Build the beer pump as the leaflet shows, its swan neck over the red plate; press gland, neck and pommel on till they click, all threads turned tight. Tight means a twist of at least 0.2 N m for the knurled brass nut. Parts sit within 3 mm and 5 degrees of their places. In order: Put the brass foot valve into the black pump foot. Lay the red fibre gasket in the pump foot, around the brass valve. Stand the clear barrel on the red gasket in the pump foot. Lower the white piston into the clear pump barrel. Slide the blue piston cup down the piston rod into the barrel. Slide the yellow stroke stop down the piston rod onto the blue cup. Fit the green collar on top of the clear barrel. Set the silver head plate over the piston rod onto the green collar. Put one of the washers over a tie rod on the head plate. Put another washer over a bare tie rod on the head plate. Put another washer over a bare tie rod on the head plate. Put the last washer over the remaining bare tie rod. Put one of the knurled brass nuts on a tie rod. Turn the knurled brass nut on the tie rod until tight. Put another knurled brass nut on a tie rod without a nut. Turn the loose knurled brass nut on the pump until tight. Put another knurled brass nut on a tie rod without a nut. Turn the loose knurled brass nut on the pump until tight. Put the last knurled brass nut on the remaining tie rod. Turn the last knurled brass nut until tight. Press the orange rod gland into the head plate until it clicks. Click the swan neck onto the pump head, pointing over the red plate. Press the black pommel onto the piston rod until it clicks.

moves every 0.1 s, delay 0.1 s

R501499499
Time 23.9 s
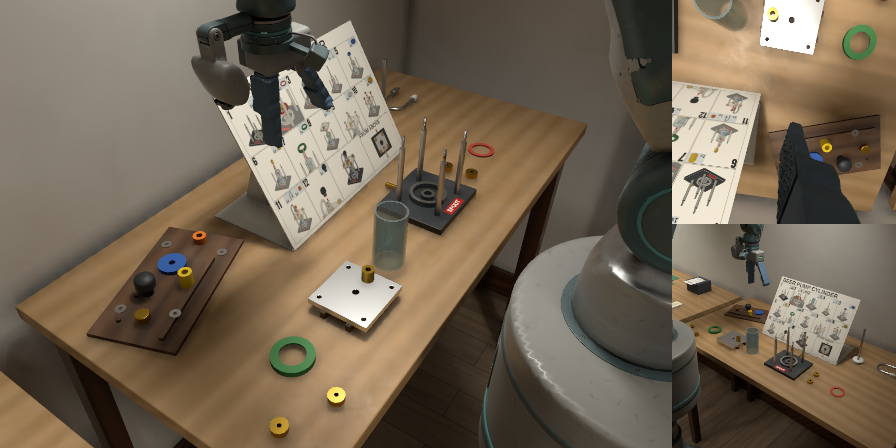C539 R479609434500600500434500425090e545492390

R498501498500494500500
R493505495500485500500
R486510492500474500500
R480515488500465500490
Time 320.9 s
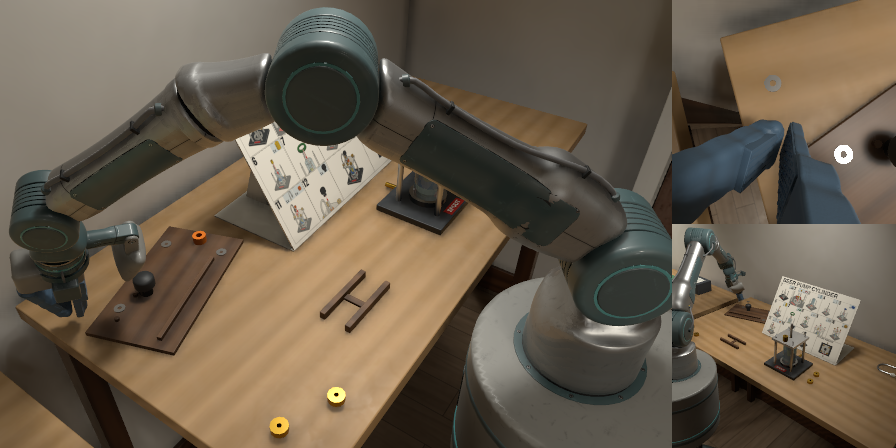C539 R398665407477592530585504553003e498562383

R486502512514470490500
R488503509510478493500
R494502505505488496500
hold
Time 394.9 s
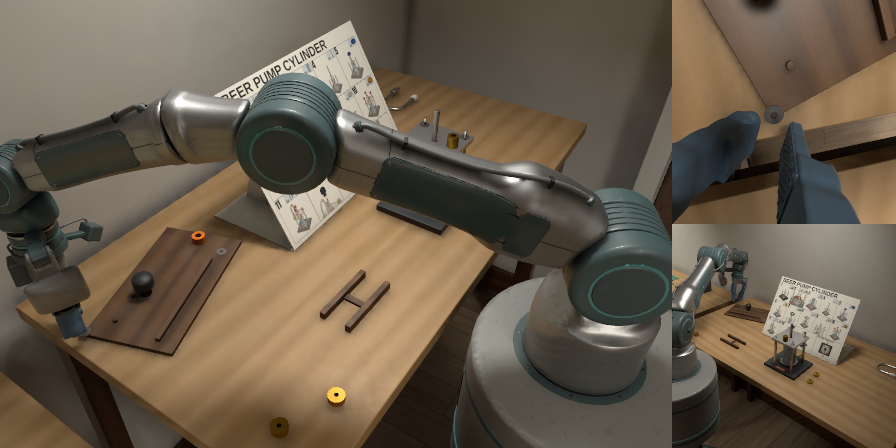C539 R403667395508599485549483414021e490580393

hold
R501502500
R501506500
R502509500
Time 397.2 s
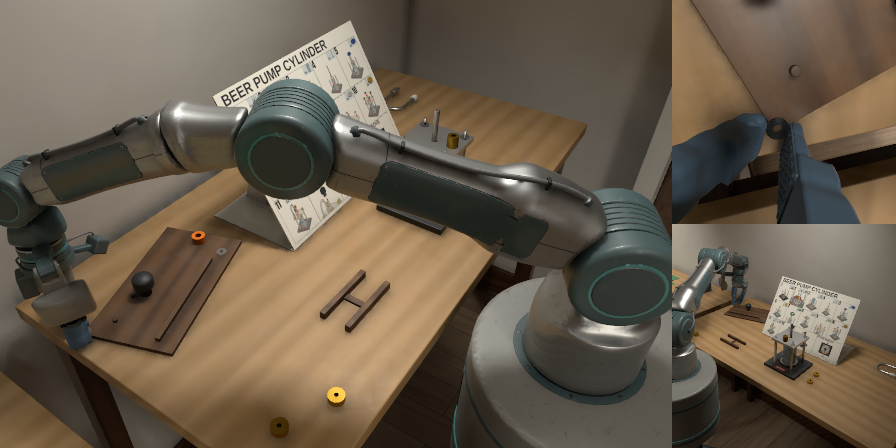C539 R404671396508599486550483415016e490579393

R532467519500492501500
R541469525500490500500
R544473527501488500500
R546478528501488500500
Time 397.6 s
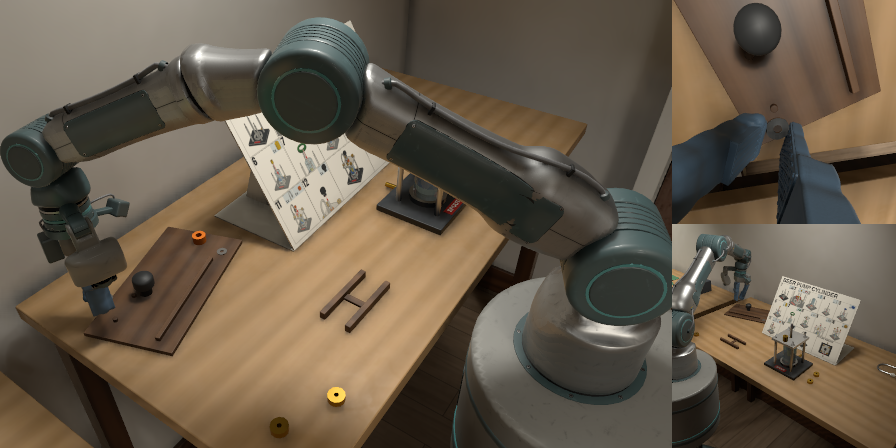C539 R418658404509599487560484422016e501559396

R547482528501487500500
R548485529501487500500
R548485529501487500500
R548484529500488499500
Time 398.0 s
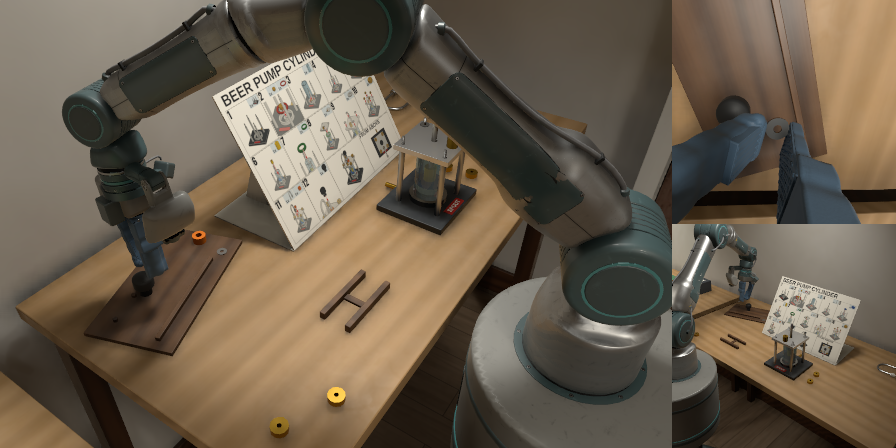C539 R437652416510599490574486434016e515544400

R548484530500488499500
R548485530501487499500
R548486529501487499500
R548486529501487499500
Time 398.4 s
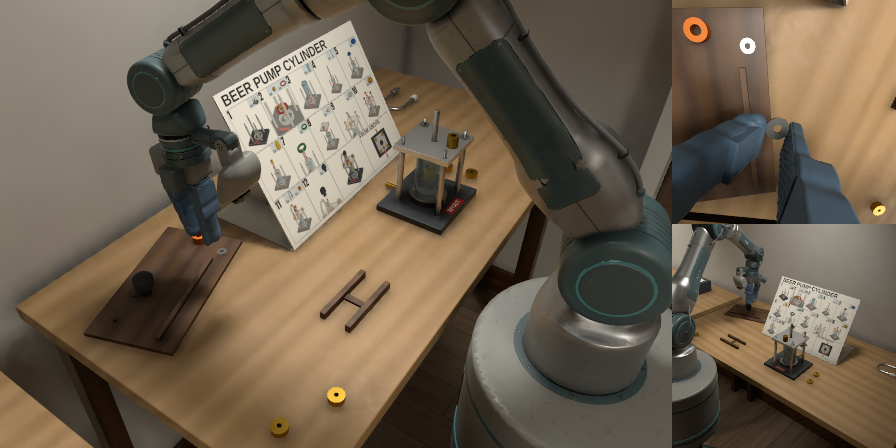C539 R456646429511599492585486448016e528534403

R548487530501487499500
R549487530501487499500
R548487530500487499500
R548487530500487499500
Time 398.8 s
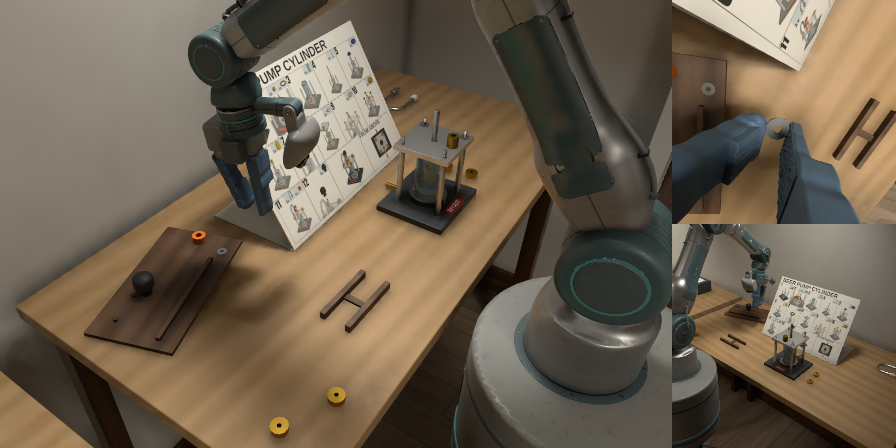C539 R476641441513599495593486465016e541527405

R548488530500488499500
R548488530501488499500
R548487530501487498500
R548487530501487498500
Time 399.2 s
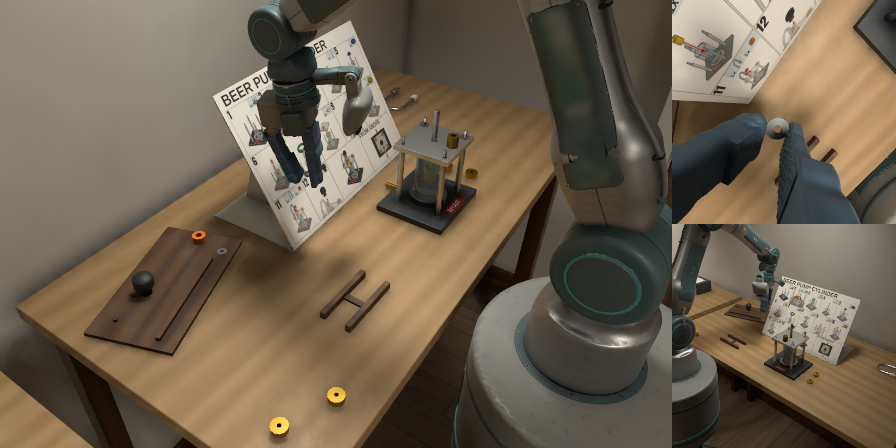C539 R496636454514599497597486482016e553522406

R548488530500487498500
R548488530500487499500
R547488530500487498500
R547489529501488498500
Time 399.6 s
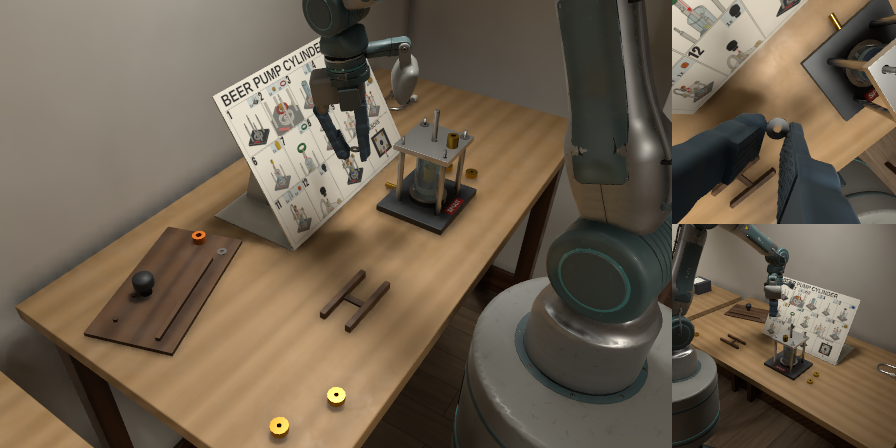C539 R516632466515599500599485501016e562520406

R545492528501488498500
R537499523501490499500
R526504517500493499500
R513504509
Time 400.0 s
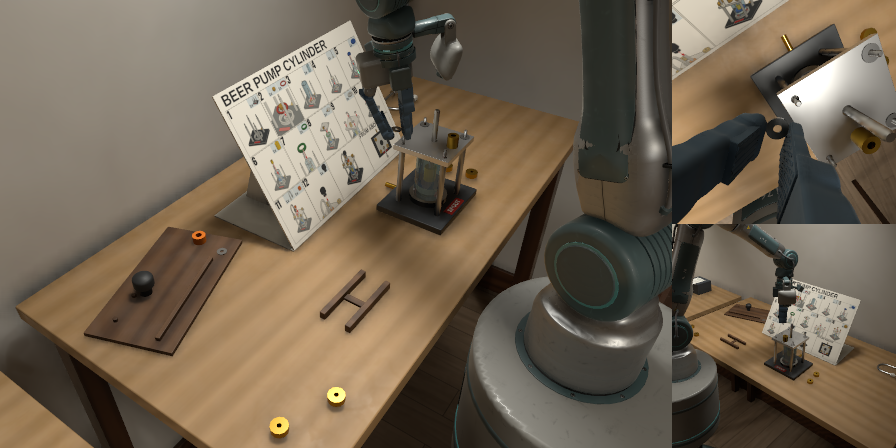C539 R533630477516599502597483517016e567519407

R504501503501499499500
hold
hold
hold
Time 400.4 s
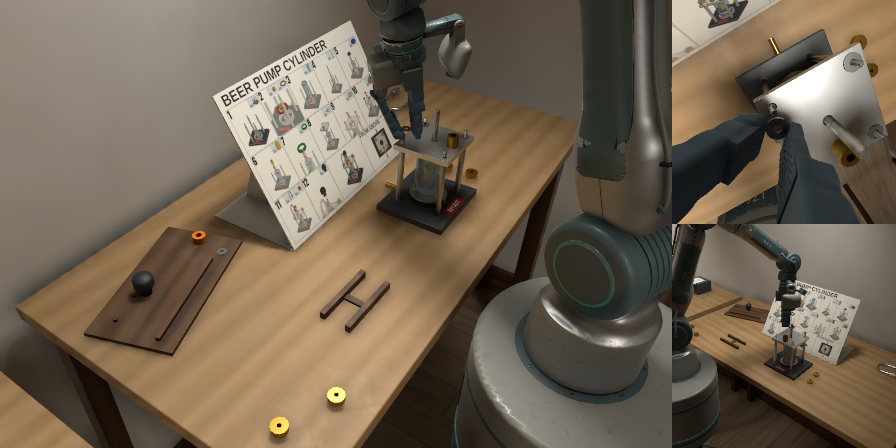C539 R535631478517598503597482518016e567519407

hold
R500499498
R499499498
hold
hold
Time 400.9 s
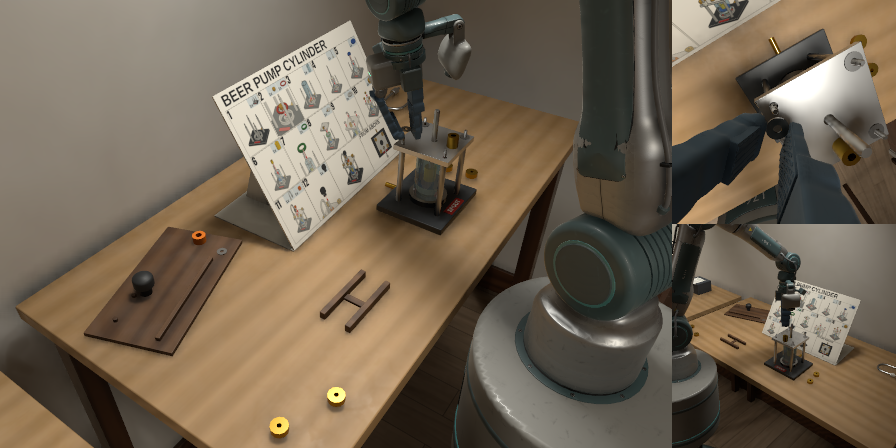C539 R534631478517598503597482518016e567519407

hold
R501500500
R500502500500500499500
R500503501
R500503501
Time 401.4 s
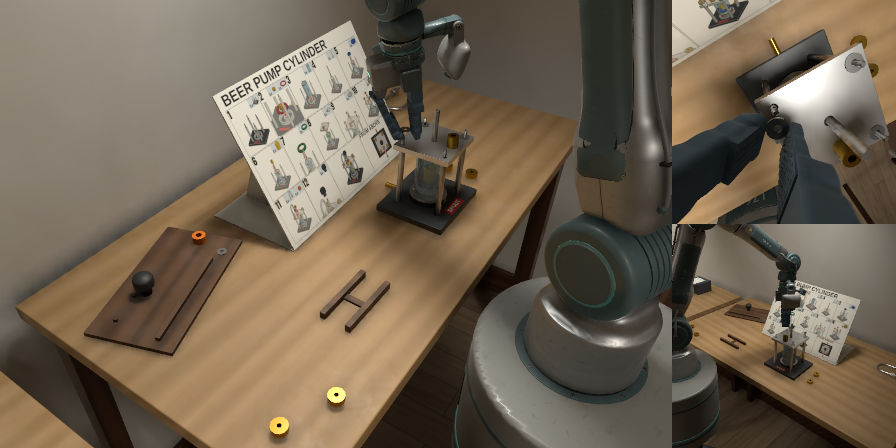C539 R534632478518598503597482518016e566520408

R500503502
R500503501
R500503501500500499500
R500503501
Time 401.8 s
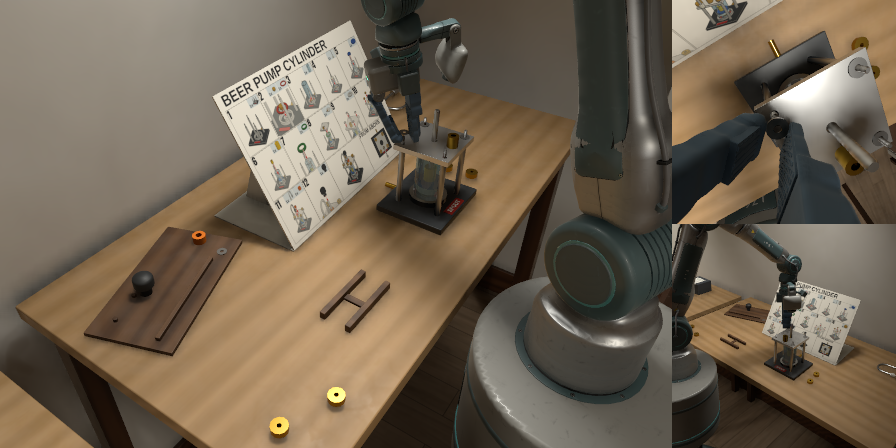C539 R534634479519598503597481518016e565520410

R499503501
R500503500
R500503499
R501504499
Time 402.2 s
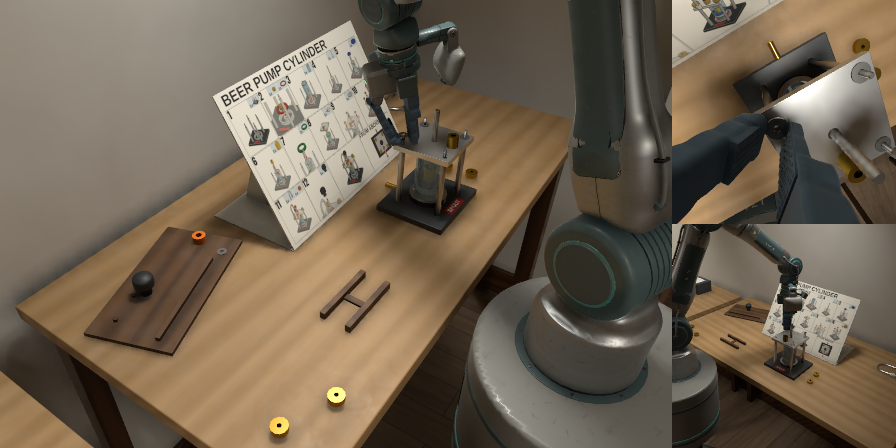C539 R534636480519598503596480518016e565521411

R500504499
R500497499
hold
hold
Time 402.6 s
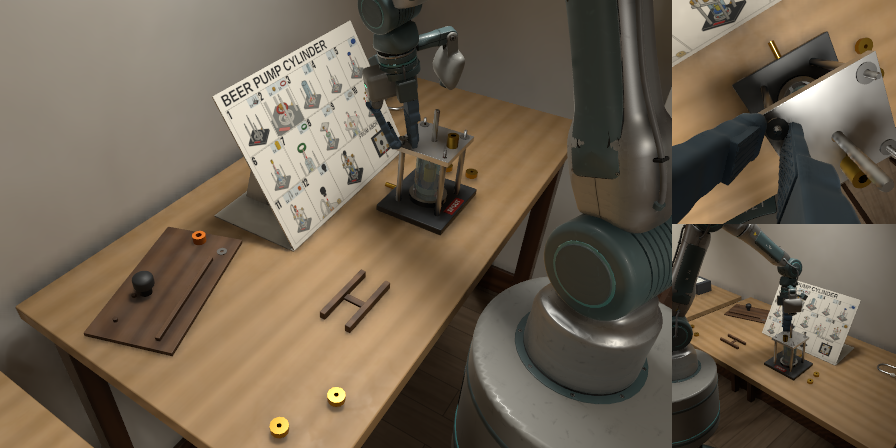C539 R534636480519598503596480518016e565521411

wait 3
R501497499
R501496499
R500496499
hold
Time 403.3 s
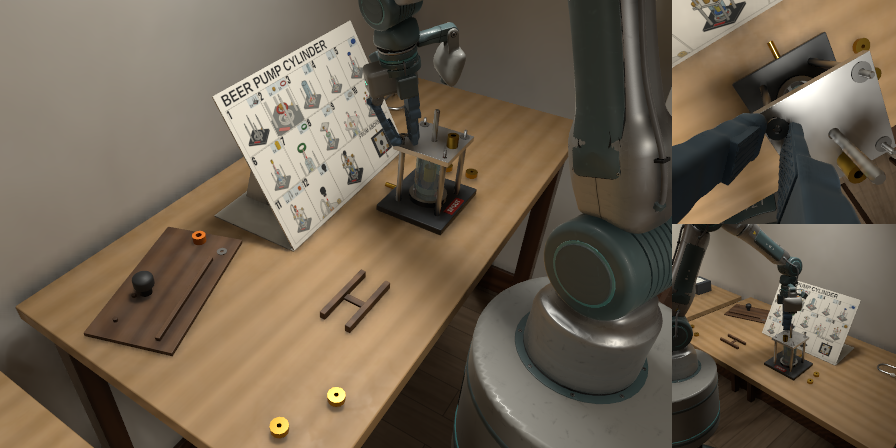C539 R534635480519598503596481518016e565521411

hold
hold
R501499499502500500500
R501499499504500500500
R500499499505500501500
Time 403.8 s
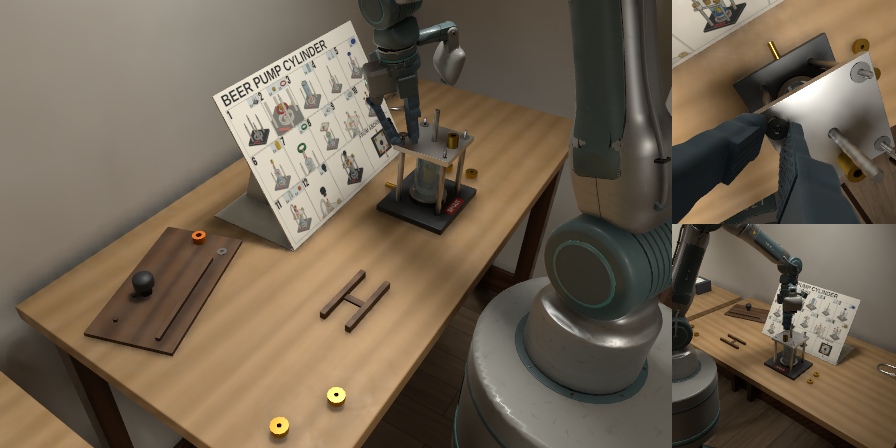C539 R534635480519598505596480518016e565520410

R501499499505499501500
R501500500505499500500
R500502499503500500500
R500504499
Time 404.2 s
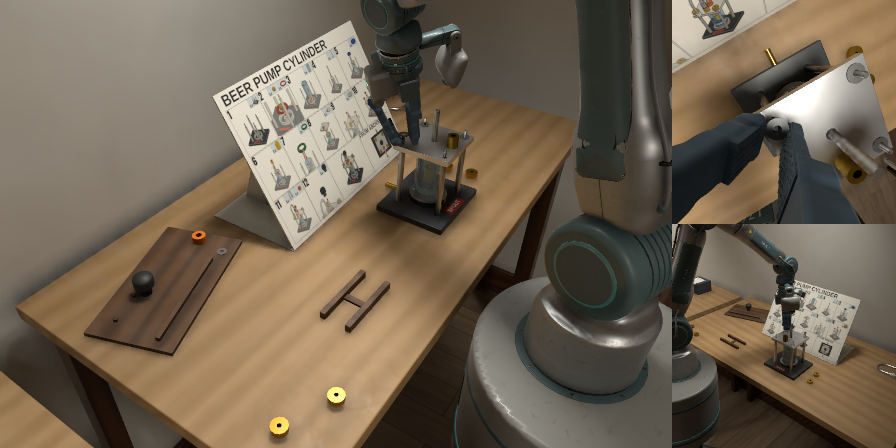C539 R534635480519598511596480517016e566519407

R500504499
R501503499
hold
R500499499
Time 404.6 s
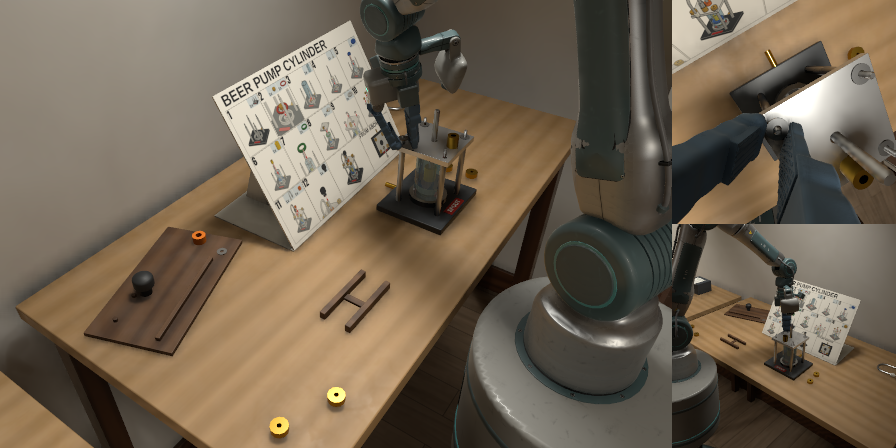C539 R534637480518598511596480517016e566520408

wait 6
R501497499
R501496499
hold
hold
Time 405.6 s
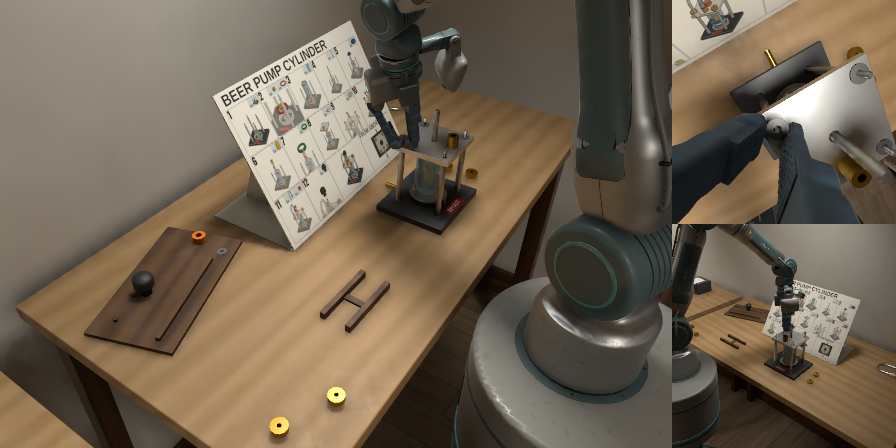C539 R534636480518598511596480517016e566520408

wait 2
R499499500
R499500501501500500500
R499502501
R500499499500500500500
hold
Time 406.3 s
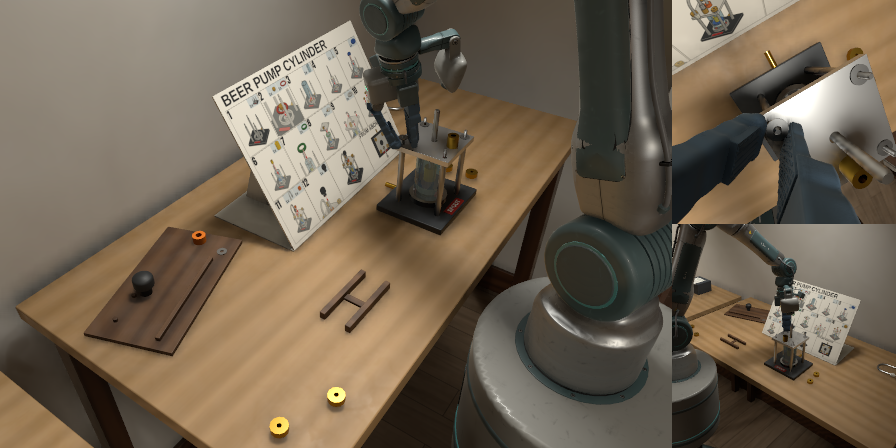C539 R534637480518598512596480517014e565520408

R501497499
hold
hold
hold
R500487498501501501500
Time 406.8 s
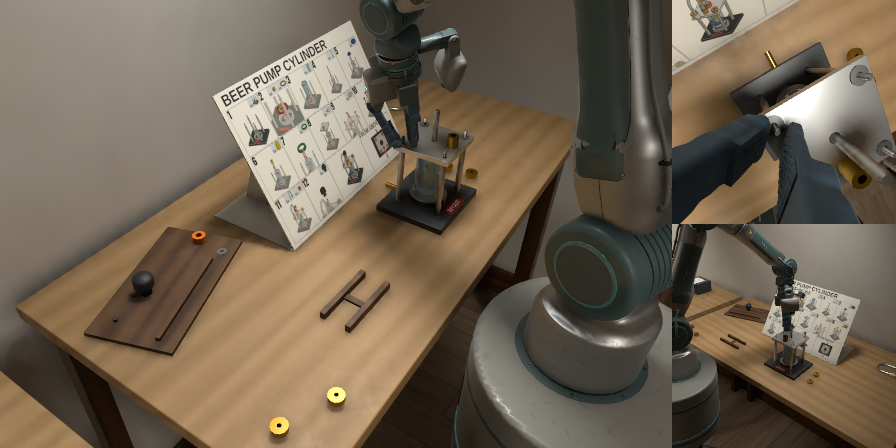C539 R534637480519598512596480517014e565520408

R499478496501503501500
R496479489503510502500
R492489481504518503500
R487499472506528505500
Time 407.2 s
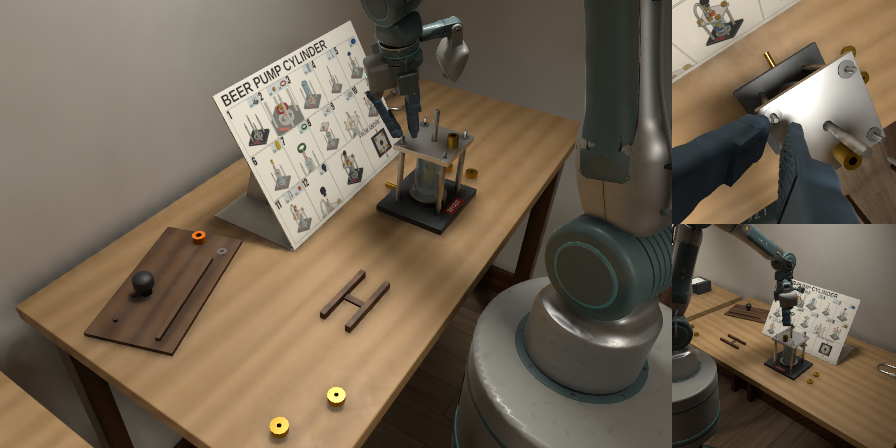C539 R532630478517598513598482507014e568518402

R483506466507536506500
R481511464507541507500
R480512466507542508500
R479512468507542509500
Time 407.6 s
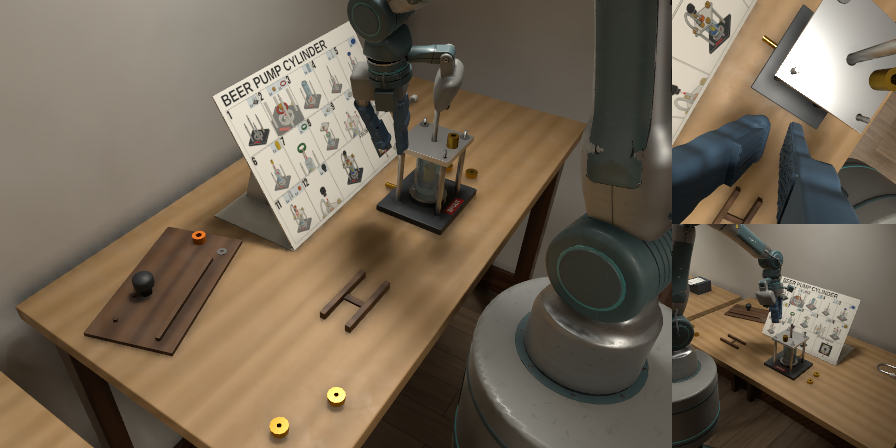C539 R525633464516598514589492455014e568517397

R477511470507542509497
R476511473507542509500
R476512475506542509500
R475512478505542510500
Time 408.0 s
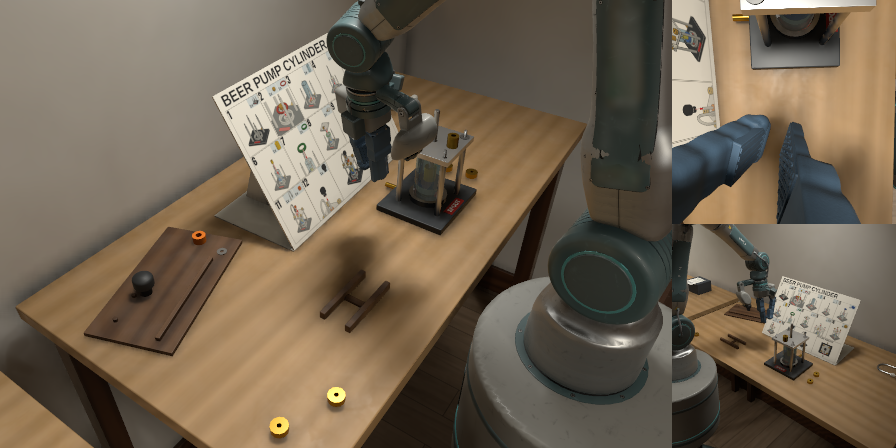C539 R516638452513598517547509412010e565517395

R474511480505542510500
R472511482505542510500
R471511484505542510500
R471511488505542510500
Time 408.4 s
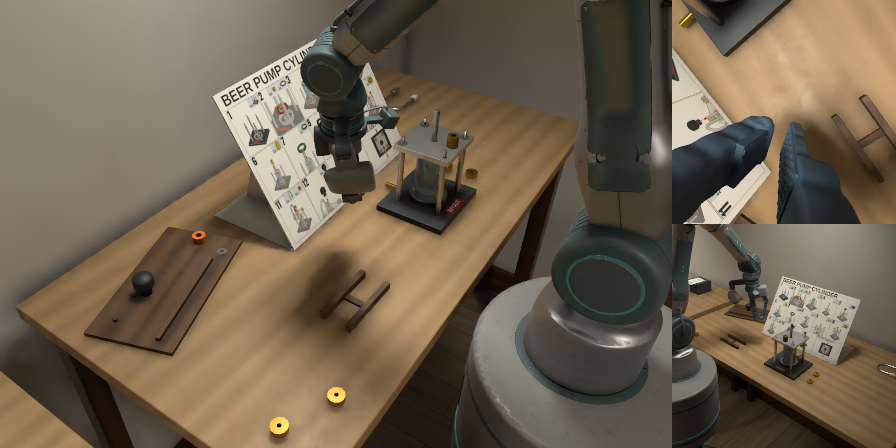C539 R506643445510598518495518402011e560518395

R470511490505542511497
R469512492504542511500
R468512494504542511500
R468512497503542511500
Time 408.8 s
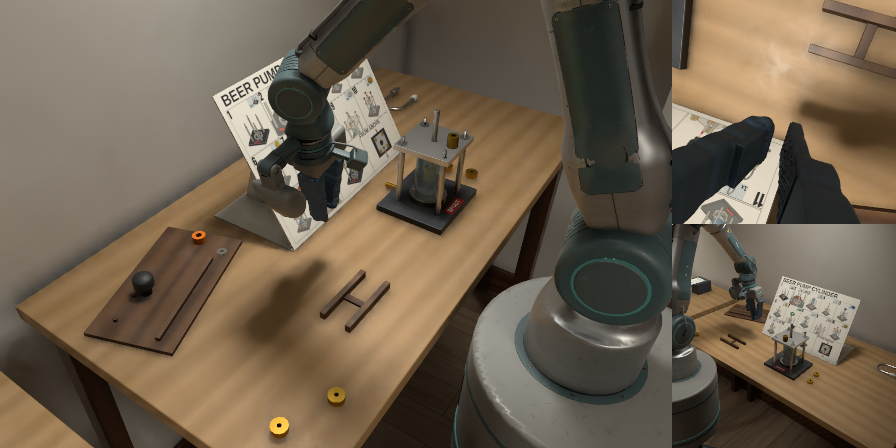C539 R491649440507598519431519430005e548522397

R467513499503542511500
R466513502503541512500
R464514504504541512500
R463515506503542512500
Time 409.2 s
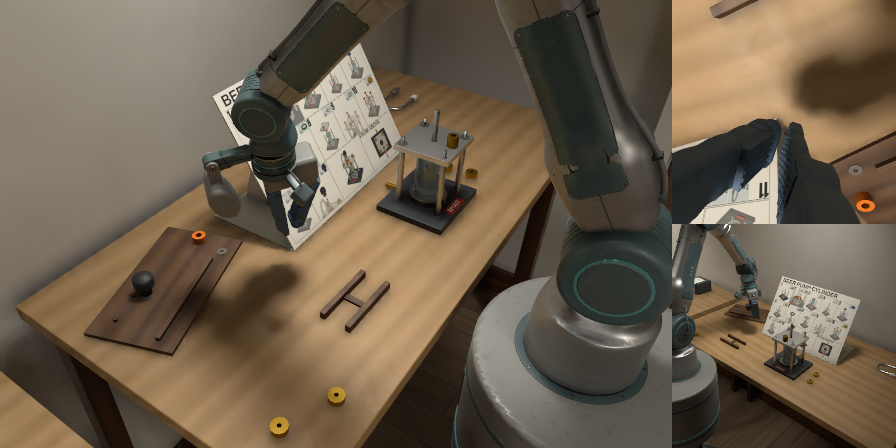C539 R476655440504598521402508483005e537528400

R463516508502542512504
R463516511502541512504
R464515512502538512504
R470513511502531510500
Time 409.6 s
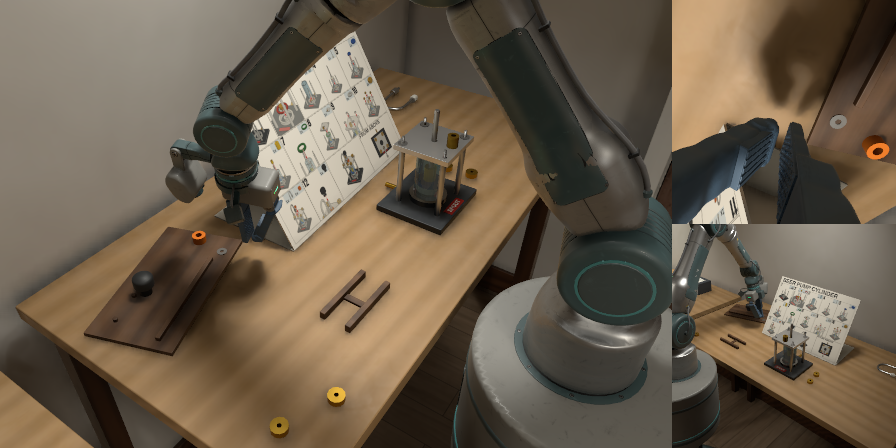C539 R462661444502598522407494535008e527535403

R478509509501523508500
R489504505501513505500
R497500502
R501498500500500501503
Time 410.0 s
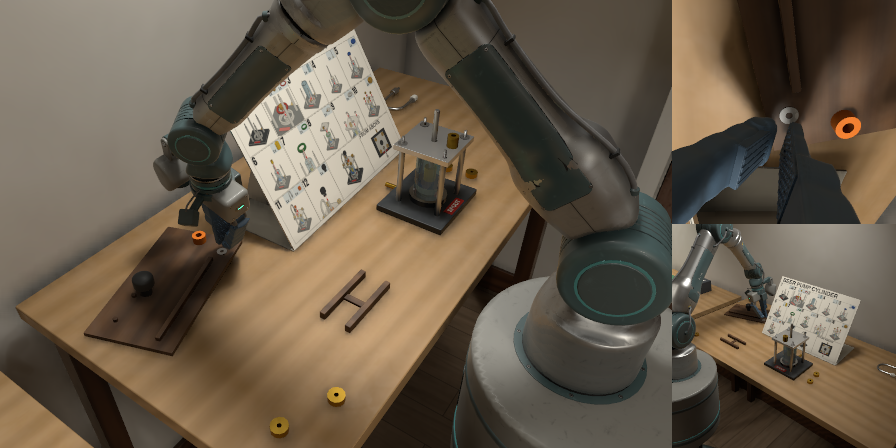C539 R452666447499597524426484565008e520541405

R501498500500500500503
R502499501500500500495
R501499500
hold
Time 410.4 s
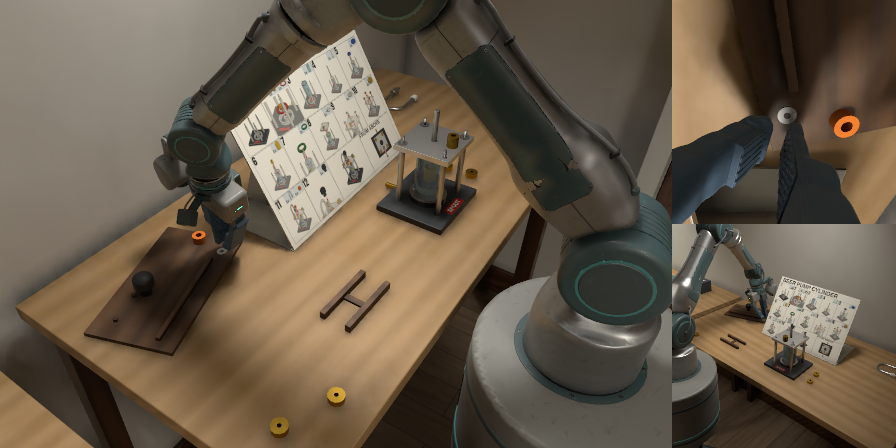C539 R452666447499597524426483565010e520541405

hold
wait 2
R502499500
R503498501
hold
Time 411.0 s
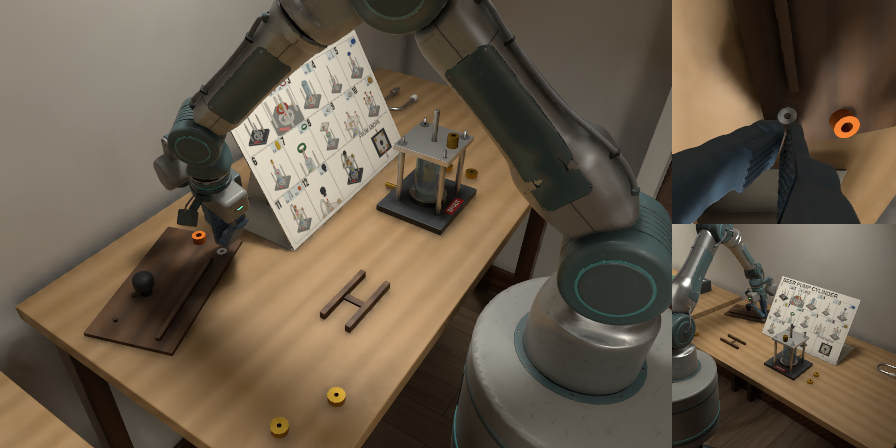C539 R452666447499597524426483565003e520541405

hold
hold
R502505500
R502510501
